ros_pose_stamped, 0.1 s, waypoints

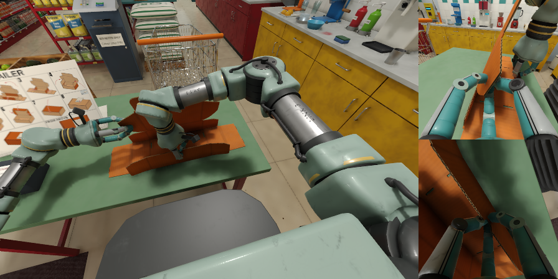R 455 6 60, 5 -14 -99, -48 86 -15, 0, tips 0 -6 145, 9 4 146, -5 3 145. L 548 165 146, 20 -97 -16, -81 -25 53, 0, tips 0 7 146, 7 -4 146, -6 -1 145. Base. Camera 99 -17 547, 62 -16 -77, -25 -97 0
right_pose: {position: {x: 0.4551, y: 0.0061, z: 0.0604}, orientation: {x: -0.250, y: 0.965, z: -0.074, w: 0.006}}
right_gripper: {position: 0.0000}
right_thumb: {thumb_x: 0.0000, thumb_y: -0.0059, thumb_z: 0.1451}
right_index: {index_x: 0.0092, index_y: 0.0041, index_z: 0.1458}
right_middle: {middle_x: -0.0046, middle_y: 0.0027, middle_z: 0.1451}
left_pose: {position: {x: 0.5479, y: 0.1655, z: 0.1464}, orientation: {x: 0.702, y: -0.297, z: 0.367, w: 0.533}}
left_gripper: {position: 0.0000}
left_thumb: {thumb_x: 0.0000, thumb_y: 0.0065, thumb_z: 0.1456}
left_index: {index_x: 0.0074, index_y: -0.0044, index_z: 0.1465}
left_middle: {middle_x: -0.0060, middle_y: -0.0008, middle_z: 0.1452}
base: {forward: 0.0000, left: 0.0000, turn_left: 0.000}

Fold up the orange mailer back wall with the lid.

right_pose: {position: {x: 0.4544, y: 0.0062, z: 0.0619}, orientation: {x: -0.255, y: 0.964, z: -0.073, w: 0.002}}
right_gripper: {position: 0.0264}
right_thumb: {thumb_x: 0.0000, thumb_y: -0.0235, thumb_z: 0.1461}
right_index: {index_x: 0.0242, index_y: 0.0139, index_z: 0.1466}
right_middle: {middle_x: -0.0238, middle_y: 0.0144, middle_z: 0.1470}
left_pose: {position: {x: 0.5495, y: 0.1656, z: 0.1422}, orientation: {x: 0.707, y: -0.295, z: 0.361, w: 0.533}}
left_gripper: {position: 0.0362}
left_thumb: {thumb_x: 0.0000, thumb_y: -0.0188, thumb_z: 0.1274}
left_index: {index_x: -0.0261, index_y: 0.0155, index_z: 0.1161}
left_middle: {middle_x: 0.0260, middle_y: 0.0150, middle_z: 0.1167}
base: {forward: 0.0003, left: 0.0003, turn_left: 0.001}
